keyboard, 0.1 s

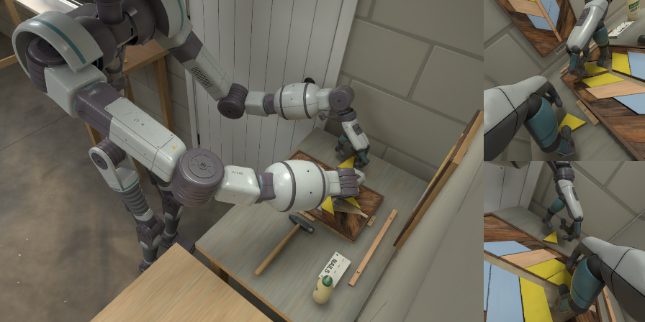R 404 1006 795, 9 99 10, 68 -13 72, 23, tips 25 28 134, 25 87 135, 9 56 79. L 449 997 957, 2 100 -2, -63 3 78, 30, tips 24 -23 135, 24 -94 136, 9 -54 93. Base. Camera 1897, 2 73 69, 100 -3 0

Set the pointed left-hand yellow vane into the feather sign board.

R> f1 x15 L> f8
